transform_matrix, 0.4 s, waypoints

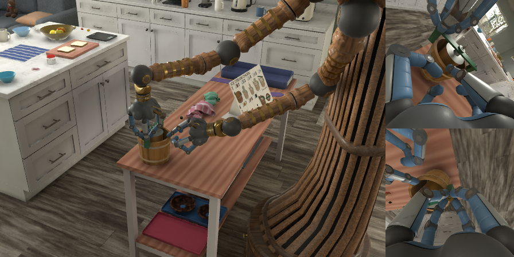R 780 17 826, -3 -10 -99, 100 5 -3, 16, tips 0 -15 178, 15 -1 178, 0 20 179, -19 -2 179. L 681 -44 787, 92 -25 -31, 30 -8 95, 15, tips 0 0 179, 34 0 132, 0 -34 132, -34 0 132. Base. Camera 615 1502 1714, -2 -87 -50, -100 1 2
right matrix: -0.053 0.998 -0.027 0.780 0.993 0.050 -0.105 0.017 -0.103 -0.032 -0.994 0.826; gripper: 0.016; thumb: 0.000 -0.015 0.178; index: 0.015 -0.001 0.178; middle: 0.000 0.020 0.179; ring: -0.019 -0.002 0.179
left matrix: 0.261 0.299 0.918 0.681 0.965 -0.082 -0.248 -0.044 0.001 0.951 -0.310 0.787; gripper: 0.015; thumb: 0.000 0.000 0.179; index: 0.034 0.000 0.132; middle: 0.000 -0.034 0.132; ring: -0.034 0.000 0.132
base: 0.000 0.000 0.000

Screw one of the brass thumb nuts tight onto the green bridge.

right matrix: -0.028 0.999 -0.031 0.780 0.994 0.024 -0.103 0.017 -0.102 -0.034 -0.994 0.825; gripper: 0.001; thumb: 0.000 0.000 0.170; index: -0.006 0.001 0.165; middle: 0.000 -0.007 0.163; ring: 0.007 0.001 0.164
left matrix: 0.260 0.306 0.916 0.682 0.966 -0.084 -0.246 -0.043 0.002 0.948 -0.318 0.785; gripper: 0.012; thumb: 0.000 -0.003 0.177; index: 0.034 0.000 0.133; middle: 0.000 -0.035 0.132
base: 0.000 -0.001 0.000
